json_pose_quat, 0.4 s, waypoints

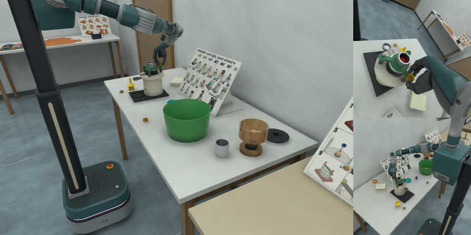R 546 51 938, 0 -1 -100, -56 83 0, 21, tips 15 30 124, 24 66 125, 6 65 125, -10 40 65, -21 39 59. Base. Camera 29 -1288 1333, 36 80 -48, 90 -43 -4
{"arm": {"position": [0.546, 0.051, 0.938], "rotation": [0.003, 0.294, -0.956, 0.002], "gripper": 0.021, "thumb": [0.015, 0.030, 0.124], "index": [0.024, 0.066, 0.125], "middle": [0.006, 0.065, 0.125], "ring": [-0.010, 0.040, 0.065], "little": [-0.021, 0.039, 0.059]}, "base": [0.000, 0.000, 0.000]}

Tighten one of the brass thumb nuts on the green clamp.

{"arm": {"position": [0.544, 0.050, 0.937], "rotation": [0.003, 0.003, -1.000, 0.008], "gripper": 0.003, "thumb": [0.016, 0.047, 0.118], "index": [0.023, 0.056, 0.122], "middle": [0.006, 0.056, 0.121], "ring": [-0.010, 0.040, 0.061], "little": [-0.020, 0.040, 0.055]}, "base": [0.000, 0.000, -0.001]}
